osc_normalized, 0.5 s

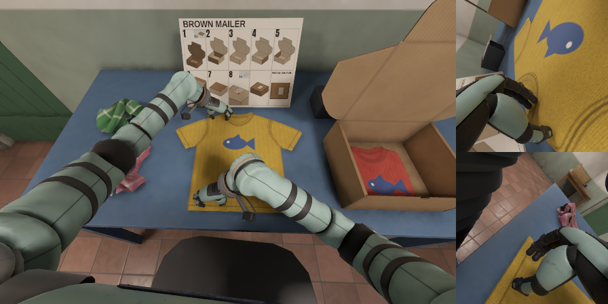R 281 76 25, 0 0 -100, -6 100 0, 39, tips 13 13 104, 18 65 106, 3 65 105. L 617 94 19, 26 1 -96, -6 100 0, 40, tips 13 -13 105, 18 -65 106, 3 -66 105. Base. Head 6 52. Camera 126 8 566, 52 6 -85, 10 -100 -1

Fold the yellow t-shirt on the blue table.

[-0.001, 0.001, -0.015, 0.000, 0.000, 0.000, 0.02, 0.000, 0.000, 0.000, 0.000, 0.000, 0.000, 0.000, 0.000, 0.000, 0.009, 0.002, -0.025, 0.000, 0.000, 0.000, 0.01, 0.000, 0.000, 0.000, 0.000, 0.000, 0.000, 0.000, 0.000, 0.000, 0.000, 0.000, 0.000, 0.000, 0.000]
